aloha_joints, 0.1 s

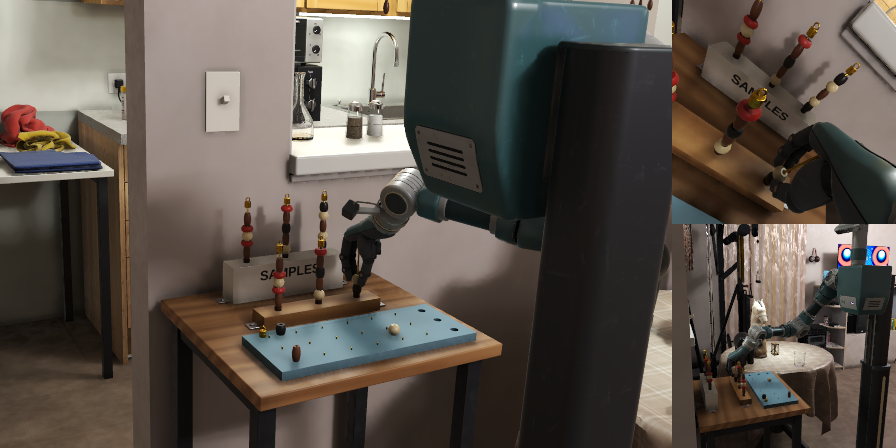R joints 25 28 -34 88 16 -60 33, 608 -155 67, 5 0 -100, 100 2 5, 14, tips 15 33 124, 24 62 124, 7 62 125, -10 41 60, -21 40 54. Torso joints 837. Base. Camera -636 640 574, 83 -49 -26, -50 -86 5
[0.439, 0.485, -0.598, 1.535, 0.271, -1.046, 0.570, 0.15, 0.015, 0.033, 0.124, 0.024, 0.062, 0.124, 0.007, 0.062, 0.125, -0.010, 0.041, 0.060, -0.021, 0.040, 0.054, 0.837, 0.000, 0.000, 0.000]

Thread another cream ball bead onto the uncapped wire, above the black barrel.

[0.438, 0.485, -0.598, 1.535, 0.271, -1.046, 0.570, 0.14, 0.015, 0.033, 0.124, 0.024, 0.062, 0.125, 0.007, 0.062, 0.125, -0.010, 0.041, 0.059, -0.021, 0.040, 0.054, 0.837, 0.000, 0.000, 0.000]
